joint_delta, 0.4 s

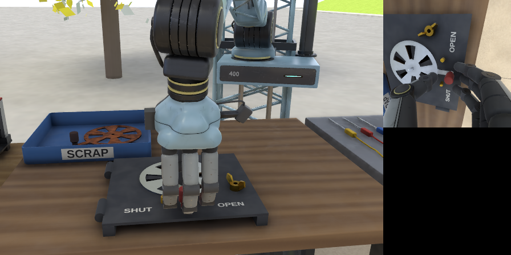R joints 5 64 5 44 -8 82 -20, 931 -71 66, -17 -6 -98, 93 32 -19, 51, tips 0 -34 176, 30 24 177, 0 41 178, -30 24 177. Torso joints 474. Base. Camera 1480 49 372, -93 -18 -33, -20 98 0

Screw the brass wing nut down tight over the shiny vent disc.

R499455506549495483478527t500486500i500520501m500513500r500520501
